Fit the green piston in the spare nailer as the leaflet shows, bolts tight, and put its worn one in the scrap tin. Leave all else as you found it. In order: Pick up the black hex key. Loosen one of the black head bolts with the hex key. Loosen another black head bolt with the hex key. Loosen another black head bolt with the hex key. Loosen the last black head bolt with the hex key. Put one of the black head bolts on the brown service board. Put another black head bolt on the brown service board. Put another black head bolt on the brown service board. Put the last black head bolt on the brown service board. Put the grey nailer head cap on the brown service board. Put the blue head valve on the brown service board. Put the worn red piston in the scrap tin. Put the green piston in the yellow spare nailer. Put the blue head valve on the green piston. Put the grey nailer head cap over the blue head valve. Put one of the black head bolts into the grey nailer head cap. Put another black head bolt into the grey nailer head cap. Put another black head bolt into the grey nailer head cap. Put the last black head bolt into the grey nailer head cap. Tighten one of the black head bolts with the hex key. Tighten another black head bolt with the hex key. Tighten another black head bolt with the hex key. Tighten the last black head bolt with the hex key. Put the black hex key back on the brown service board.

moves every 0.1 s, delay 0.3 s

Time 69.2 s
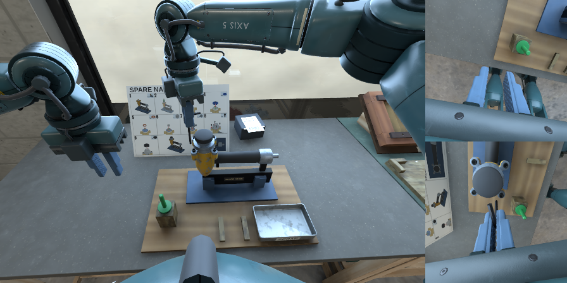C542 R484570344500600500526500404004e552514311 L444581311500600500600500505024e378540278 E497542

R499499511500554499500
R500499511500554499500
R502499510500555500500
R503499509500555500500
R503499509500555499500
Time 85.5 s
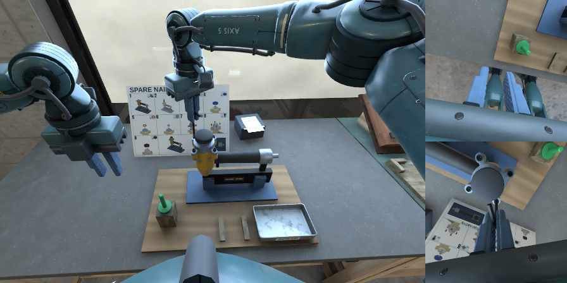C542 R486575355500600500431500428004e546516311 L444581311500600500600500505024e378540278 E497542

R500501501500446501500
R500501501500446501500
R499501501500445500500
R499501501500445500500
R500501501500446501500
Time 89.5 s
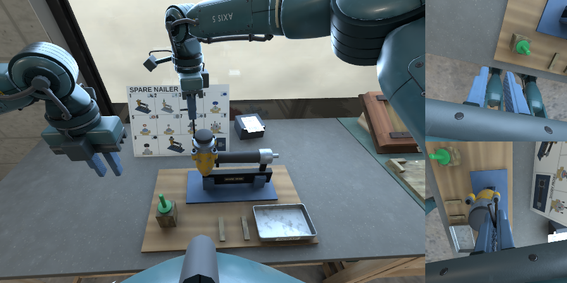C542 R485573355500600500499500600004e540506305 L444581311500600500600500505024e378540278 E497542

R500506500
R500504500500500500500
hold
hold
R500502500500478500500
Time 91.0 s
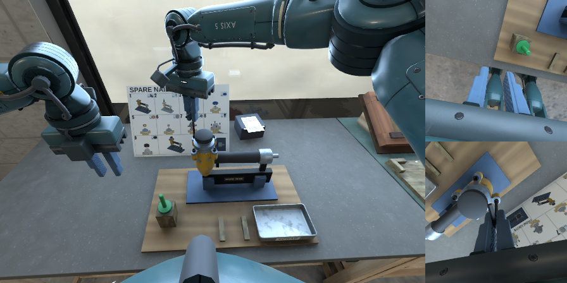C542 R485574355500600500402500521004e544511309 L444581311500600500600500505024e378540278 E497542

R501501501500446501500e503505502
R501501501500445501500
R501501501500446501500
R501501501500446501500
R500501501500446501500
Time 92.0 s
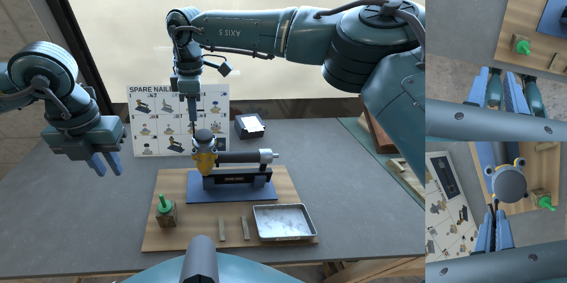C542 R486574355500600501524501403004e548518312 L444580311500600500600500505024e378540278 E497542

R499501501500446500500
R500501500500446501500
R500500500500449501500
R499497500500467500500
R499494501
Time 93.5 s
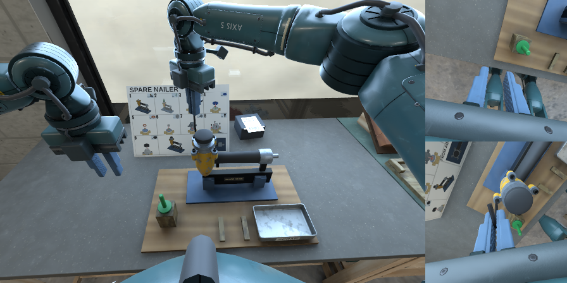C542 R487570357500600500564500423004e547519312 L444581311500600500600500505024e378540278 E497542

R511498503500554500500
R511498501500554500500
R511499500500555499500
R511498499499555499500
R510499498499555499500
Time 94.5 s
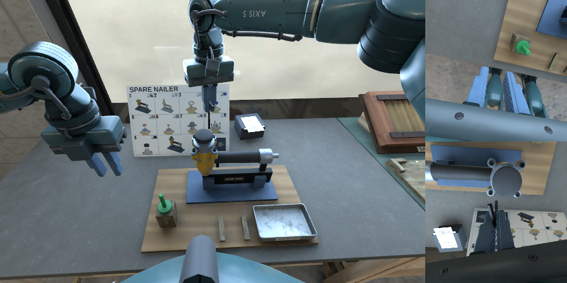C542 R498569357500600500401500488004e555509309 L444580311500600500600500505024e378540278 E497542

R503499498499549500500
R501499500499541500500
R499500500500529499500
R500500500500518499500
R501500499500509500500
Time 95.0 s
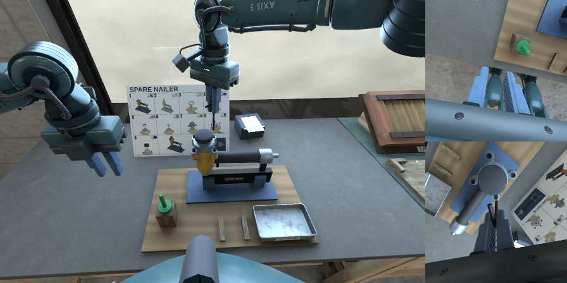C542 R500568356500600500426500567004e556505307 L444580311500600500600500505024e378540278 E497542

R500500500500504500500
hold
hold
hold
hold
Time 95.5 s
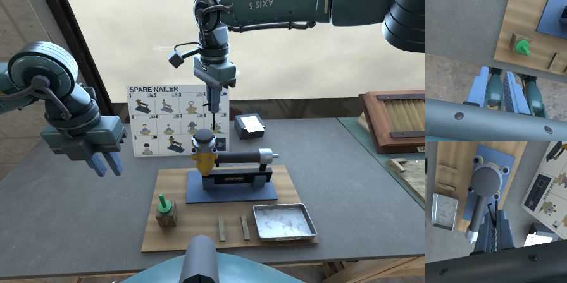C542 R500568356500600500445500584004e555503306 L444580311500600500600500505024e378540278 E497542

R500510500
R500518499
R501515500
R501506500
R500504500
R500506500
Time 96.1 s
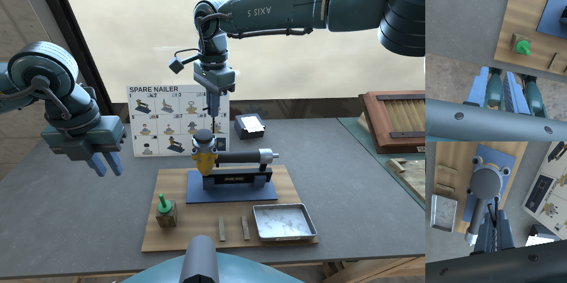C542 R500573355501600500445501584004e555505307 L444580311500600500600500505024e378540278 E497542

hold
R500502500
hold
hold
R500501500500478500500e501500500
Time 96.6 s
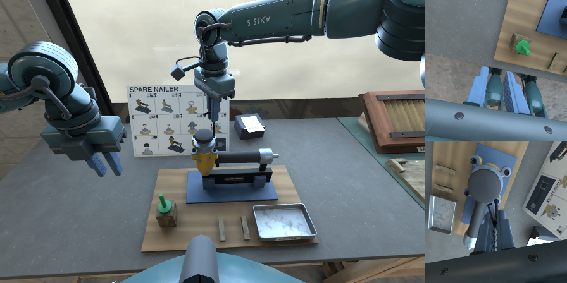C542 R500575356500600500445500584004e555506307 L444580311500600500600500505024e378540278 E497542

R501501500500454501500
R501501500500444501500
R502501500500444501500
R502501500500445501500
R501501500500445500500
R501501499501444500500
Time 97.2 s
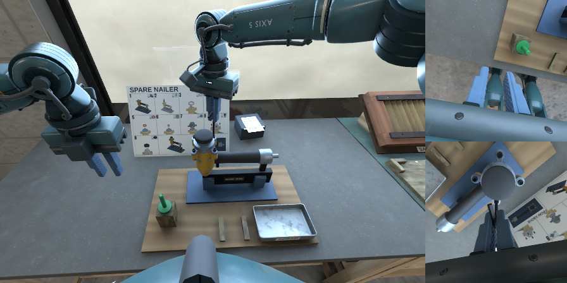C542 R500575356500600500406500534004e557508308 L444581311500600500600500505024e378540278 E497542

R501501500500444501500e504506502
R502501500500444501500
R501501501500444500500
R501501501500445500500
R501501501500445500500
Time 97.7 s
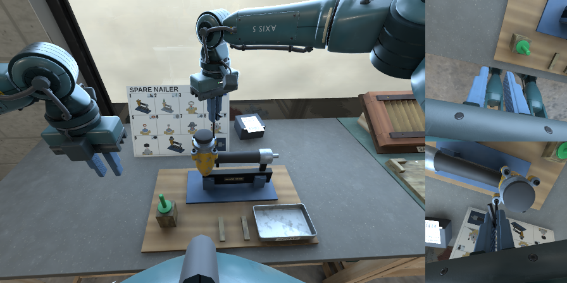C542 R500575356500600501430500429004e561513310 L444581311500600500600500505024e378540278 E497542

R501501501500444500500
R500501501500444500500
R500501501500445500500e499505502
R500501501500445500500
R500501501500445500500
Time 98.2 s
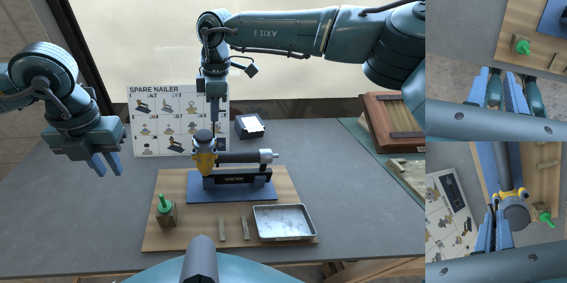C542 R500575356500600500525500403004e562518312 L444580311500600500600500505024e378540278 E497542

R500501501500444500500
R500501501500444500500
R500501501500444500500
R500501501500444500500e499504501
R499501501500449500500
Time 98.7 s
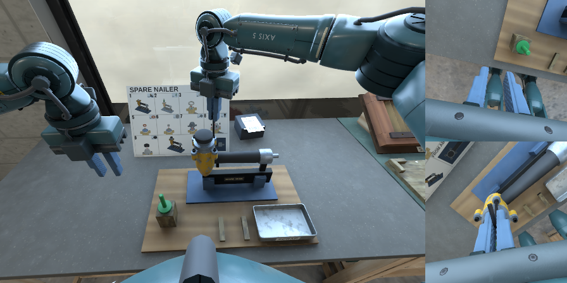C542 R500575356500600500593500462004e562520313 L444581311500600500600500505024e378540278 E497542

R500497500501468500500
R500494500501492500500
R501493501500521500500
R501497500500543500500
R500500500500552499500
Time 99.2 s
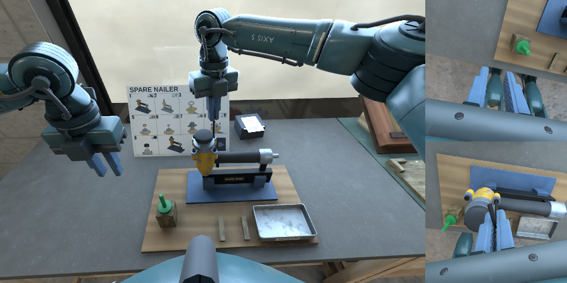C542 R500574356500600500592500539004e562522313 L444581311500600500600500505024e378540278 E497542

R500500500499554499500e499492497
R500499499500554500500
R501500499500554500500
R502500499500554500500
R501500500500555500500
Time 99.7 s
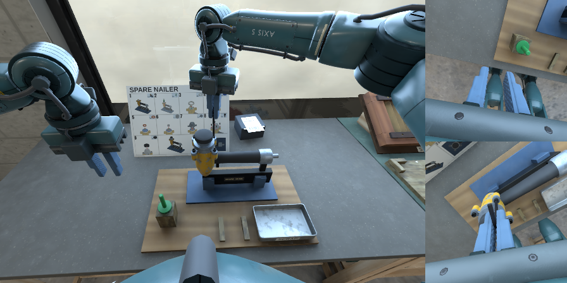C542 R500573356500600500587500451004e561519312 L444581311500600500600500505024e378540278 E497542

R500500499500555500500
R500500500499555499500e497492497
R500500500499554499500
R500500499500554500500
R500500499500554500500
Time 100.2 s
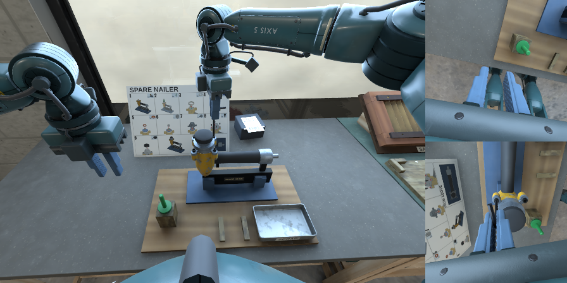C542 R501573356500600500514500401004e561517312 L444581311500600500600500505024e378540278 E497542

R500499499500555499500
R499500499500555499500
R499500499500554499500e496490496
R499500499500555500500
R499500499500555500500
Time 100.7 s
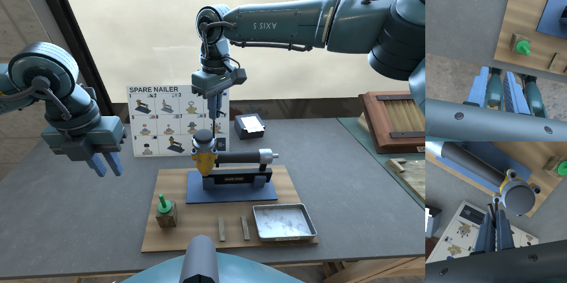C542 R501573356500600500417500444004e560512310 L444581311500600500600500505024e378540278 E497542

R499500500500554499500
R499500501499554499500
R499500501500554500500e492489495
R500500500500555500500
R499499500500555499500
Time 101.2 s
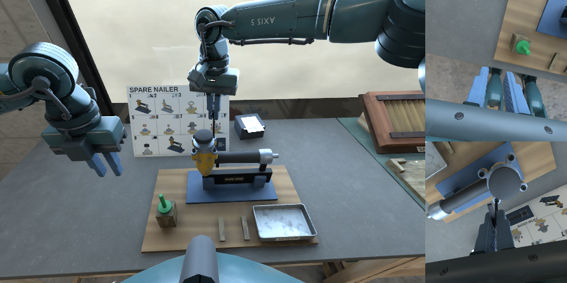C542 R500573355500600500408500540004e557508308 L444581311500600500600500505024e378540278 E497542

R499500501499555499500
R499500502499554499500
R501500501500550500500
R501501500500532500500
R500503499500512500500
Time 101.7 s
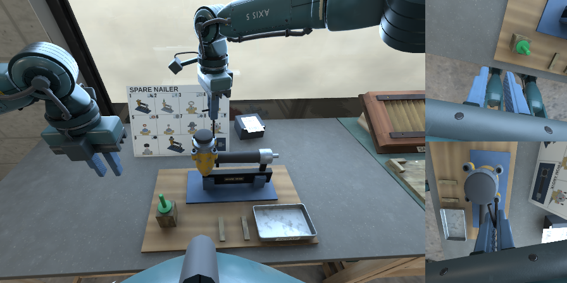C542 R500573356500600500487501599004e553503305 L444581311500600500600500505024e378540278 E497542

R500505500
R500506500
hold
R500502500
hold
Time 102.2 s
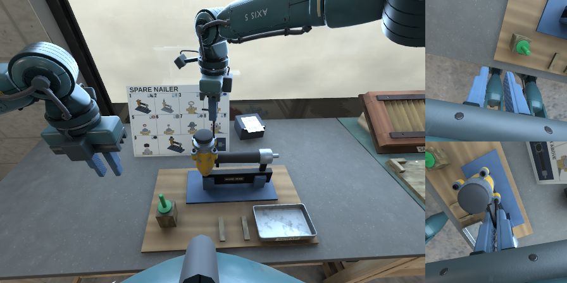C542 R500575356500600500516500599004e552502305 L444581311500600500600500505024e378540278 E497542

hold
R500502500500477500500
R500502499500455500500
R501502499500447501500
R501502499500445501500
R501502499500445500500
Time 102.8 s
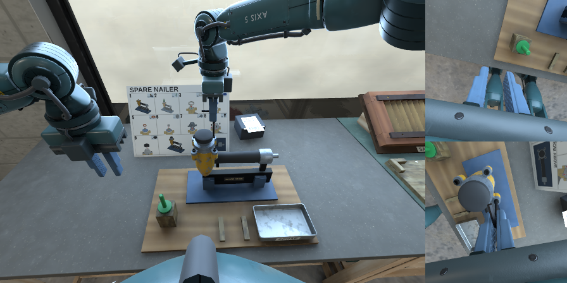C542 R500575356500600500493500600004e553503305 L444581311500600500600500505024e378540278 E497542

R501502499500445500500e505507504
R501502499500445500500
R502502500500445501500
R502501501499445501500
R501501500500445500500
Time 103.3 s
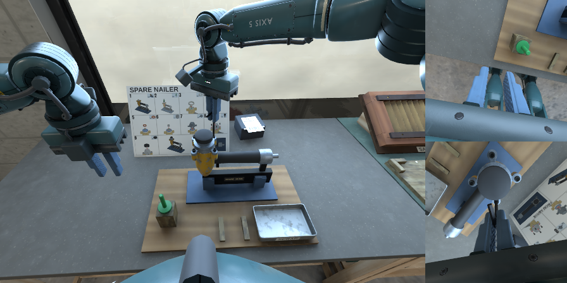C542 R500575355500600501408500539004e557508308 L444581311500600500600500505024e378540278 E497542

R501502500500446500500
R501501500500445500500
R501501500500445500500e503507502
R501501501500445501500
R501501501500445501500
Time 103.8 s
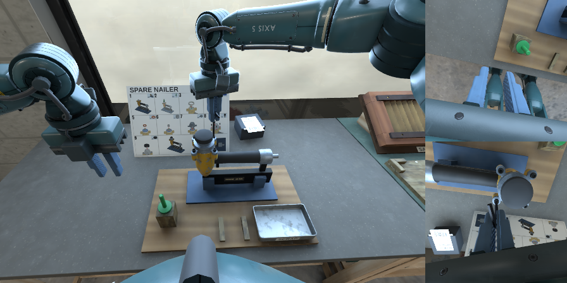C542 R500575356500600500412500452004e560512310 L444581311500600500600500505024e378540278 E497542

R501501501500446500500
R500501501500446500500e501505501
R500501501500446500500
R500501501500446500500
R500501501500446500500
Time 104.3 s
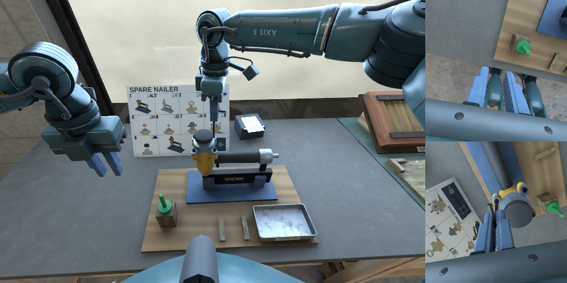C542 R501575356500600500504500400004e561517311 L444580311500600500600500505024e378540278 E497542

R500501501500446500500
R500501501500446500500
R500502501500446501500e501504501
R500502501500446501500
R500502501500446500500
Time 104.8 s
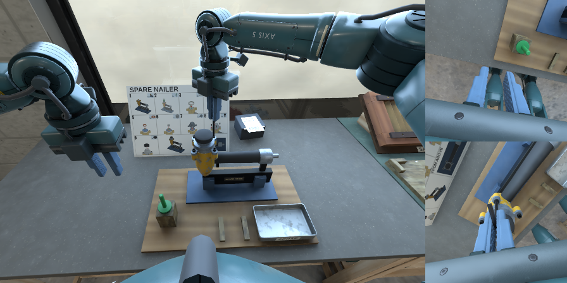C542 R500575356500600500587500451004e561520313 L444580311500600500600500505024e378540278 E497542

R500501501500450500500
R500497500501469500500
R500494500501493500500
R500493501500521499500
R500497500500543499500
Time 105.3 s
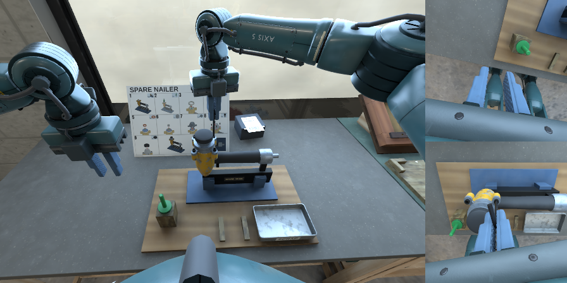C542 R500575356500600500594500534004e562522313 L444581311500600500600500505024e378540278 E497542

R500500499500552499500
R501500499500554500500e501492498
R501499500500554500500
R501500500500555500500
R501500499500555500500
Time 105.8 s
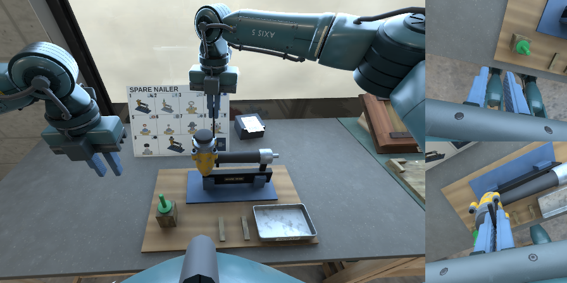C542 R500573356500600500593500464004e561520312 L444581311500600500600500505024e378540278 E497542

R501500499500554500500
R501500499500554500500
R500500500499555500500e497491497
R500500500499555500500
R499500499500555499500
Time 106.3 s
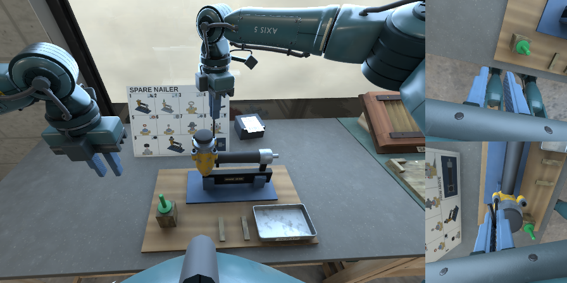C542 R501573356500600500519500402004e562517311 L444581311500600500600500505024e378540278 E497542

R499500498500554499500
R499500499500554499500
R500500499500555500500
R500500500500554500500
R499500500499554499500e494490496
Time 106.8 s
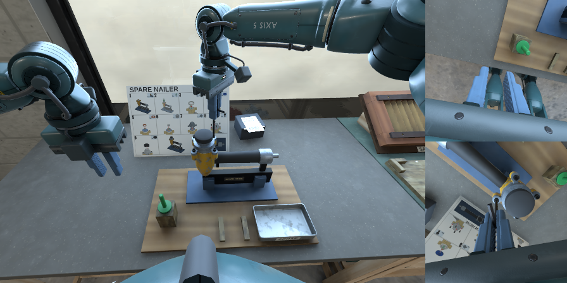C542 R500573355500600500426500433004e560512310 L444580311500600500600500505024e378540278 E497542

R499500500499554499500
R498500500500555499500
R499500500500555499500
R499499501500554499500
R500500500500554500500
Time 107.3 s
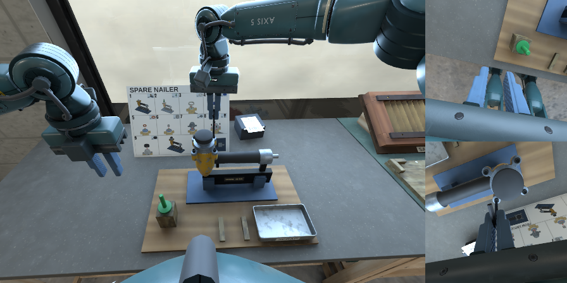C542 R500573355500600500401500517004e558509309 L444581311500600500600500505024e378540278 E497542

R500500501500555500500
R499500501500555499500
R499500500500554499500e489490494
R500500500500551500500
R501501500500532500500
